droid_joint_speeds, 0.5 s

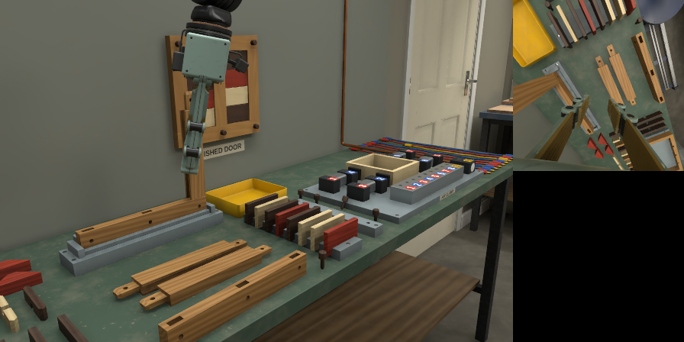R joints -19 36 98 16 39 -48, 801 325 197, 7 20 -98, -82 57 6, 49. Torso joints 135. Base. Camera 87 803 412, 71 -65 -28, -69 -73 -3

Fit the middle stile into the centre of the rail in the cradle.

[-0.21, 0.20, -0.30, -0.55, 0.45, 0.15, 0.72, 0.000, 0.000, 0.000, 0.000]
